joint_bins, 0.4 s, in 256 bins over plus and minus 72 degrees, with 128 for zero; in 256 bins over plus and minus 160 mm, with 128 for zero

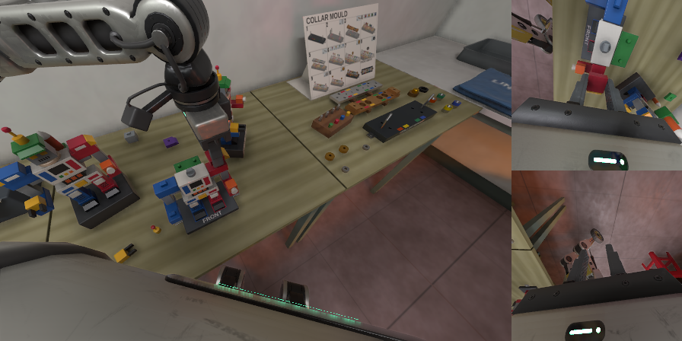R joints 103 87 -96 94 -81 106 40, 337 -478 181, -18 11 -98, -52 -85 0, 33. L joints 98 48 -87 129 -81 94 -146, 326 148 188, 0 0 -100, 74 68 0, 31. Torso joints 373. Base. Head 12 54. Camera 112 15 456, 58 12 -81, 21 -98 0

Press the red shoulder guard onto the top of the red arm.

128 128 128 128 128 128 128 76 127 128 128 128 127 128 127 49 128 128 128 128 128 128
